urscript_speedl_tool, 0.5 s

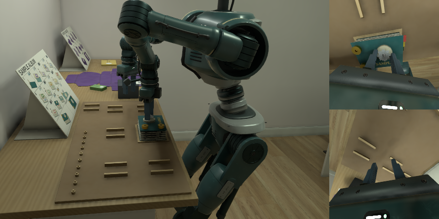R -146 411 1293, 0 100 0, -57 0 -82, 41. L -46 447 1092, 0 100 0, 23 0 97, 36. Base. Camera 527, 1 36 93, 100 -3 0

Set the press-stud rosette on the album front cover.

speedl(in_tool([0.000, 0.000, 0.000, 0.00, 0.00, 0.00]), a=5) # right
rq_move(160) # right
speedl(in_tool([0.000, 0.000, 0.002, 0.00, 0.00, 0.00]), a=5) # left
rq_move(136) # left
set_base([0.000, 0.000, 0.000])
